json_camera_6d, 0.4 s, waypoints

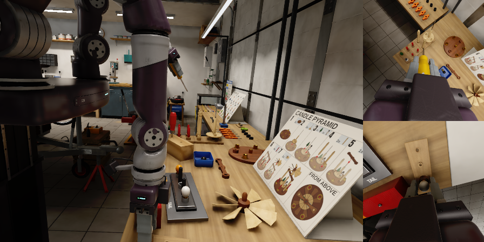R -75 241 480, -5 98 21, -12 20 -97, 34. L -19 -233 1062, 43 70 57, 65 19 -73, 27. Base. Camera 386, 5 -97 -22
{"right": {"position": [-0.075, 0.241, 0.480], "rotation": [0.992, 0.073, -0.104, -0.117, 0.205, -0.972], "gripper": 0.034}, "left": {"position": [-0.019, -0.233, 1.062], "rotation": [0.622, -0.690, 0.370, 0.652, 0.194, -0.733], "gripper": 0.027}, "base": [0.000, 0.000, 0.000]}

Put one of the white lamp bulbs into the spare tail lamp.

{"right": {"position": [-0.075, 0.242, 0.480], "rotation": [0.992, 0.065, -0.106, -0.117, 0.214, -0.970], "gripper": 0.028}, "left": {"position": [-0.019, -0.233, 1.062], "rotation": [0.622, -0.690, 0.370, 0.652, 0.194, -0.733], "gripper": 0.000}, "base": [0.000, 0.000, 0.000]}
